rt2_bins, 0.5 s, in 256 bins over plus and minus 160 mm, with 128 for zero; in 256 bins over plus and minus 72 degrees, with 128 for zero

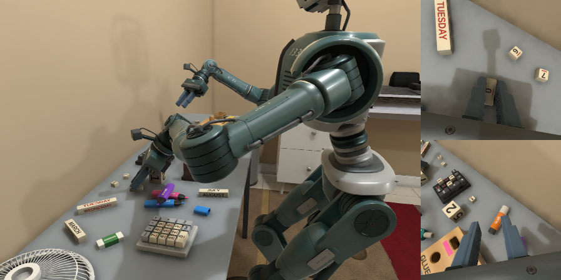R 535 -265 150, 43 63 -64, 82 -57 0, 29. L 540 191 23, 59 19 -79, 30 -95 0, 15. Base. Camera 183 864 426, 19 -92 -35, -98 -20 0

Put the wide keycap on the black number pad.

0 128 128 128 128 128 128 188 127 124 159 128 128 120 232 128 128 128
